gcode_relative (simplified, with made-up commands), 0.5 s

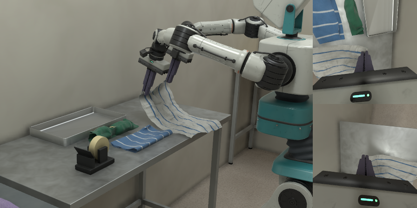R 662 -130 974, 31 4 -95, -95 0 -31, 2. L 647 83 960, 31 -4 -95, 95 0 31, 3. Base. Camera -417 1601 1446, 53 -80 -28, -83 -56 3

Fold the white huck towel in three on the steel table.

T1 G91 G1 X14.0 Y-4.0 Z10.7 A-0.4 B-1.5 C0.1 S2.8
T2 G91 G1 X2.1 Y-1.7 Z2.2 A0.0 B-1.1 C0.0 S0.0
